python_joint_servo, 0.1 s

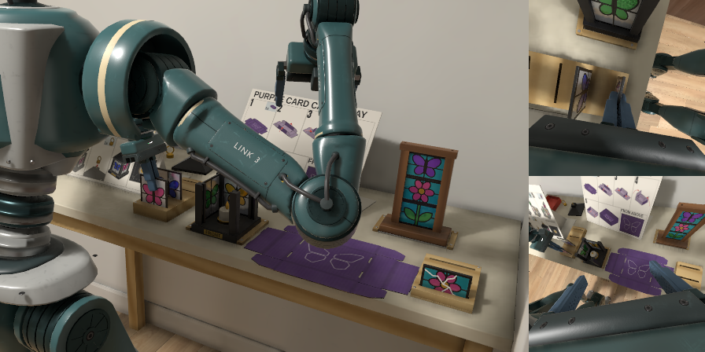R joints -8 62 58 132 -80 104 2, 318 -373 1166, 56 31 -77, 48 -87 -1, 110. L joints 74 36 -96 110 -103 64 -15, 391 54 881, 0 -29 -96, -100 -1 0, 3. Torso joints 436. Base. Camera -538 -705 1352, 84 41 -35, 46 -89 5
right.servo_j([-0.142, 1.088, 1.015, 2.309, -1.398, 1.814, 0.027])
right.gripper.move(0.110)
left.servo_j([1.287, 0.632, -1.670, 1.922, -1.804, 1.119, -0.259])
left.gripper.move(0.003)
torso.move(0.436)
base.move(0.000, 0.000, 0.000)

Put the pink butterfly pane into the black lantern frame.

right.servo_j([-0.141, 1.086, 1.017, 2.310, -1.398, 1.815, 0.027])
left.servo_j([1.308, 0.640, -1.655, 1.945, -1.790, 1.140, -0.230])
left.gripper.move(0.000)
